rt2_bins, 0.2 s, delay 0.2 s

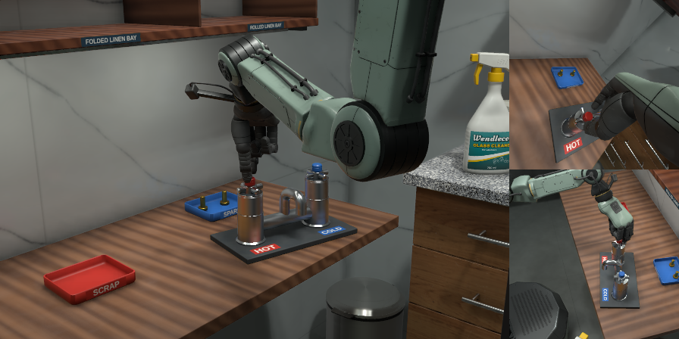R 471 -296 165, 0 0 -100, 30 -95 0, 19, tips 20 29 149, 20 83 150, 8 52 90, -13 48 80. Camera -122 720 517, 48 -83 -29, -87 -49 -1

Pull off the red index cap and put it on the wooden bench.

0 128 128 119 128 128 128 212 128 128 128 128 128 128 128 128 128 128 128 128
